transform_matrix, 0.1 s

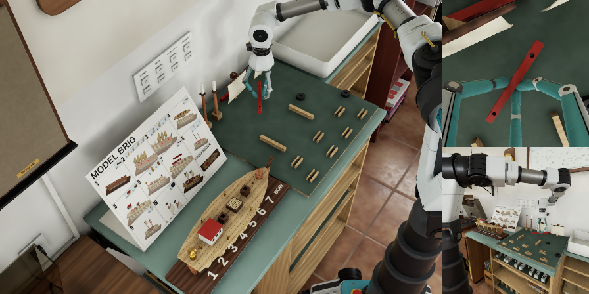R 428 -597 871, 0 1 -100, -100 -2 0, 6, tips 0 -15 199, 4 4 198, -6 4 198. Base. Camera 458 686 2112, 7 -64 -76, -100 -4 -6
matrix: 0.019 -1.000 0.000 0.428 -1.000 -0.019 0.008 -0.597 -0.008 0.000 -1.000 0.871; gripper: 0.006; thumb: 0.000 -0.015 0.199; index: 0.004 0.004 0.198; middle: -0.006 0.004 0.198
base: 0.000 0.000 0.000

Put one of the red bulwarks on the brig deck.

matrix: -0.033 -0.999 0.009 0.445 -0.999 0.033 0.001 -0.545 -0.001 -0.009 -1.000 0.887; gripper: 0.000; thumb: 0.000 0.000 0.194; index: -0.003 -0.010 0.193; middle: -0.001 -0.006 0.195
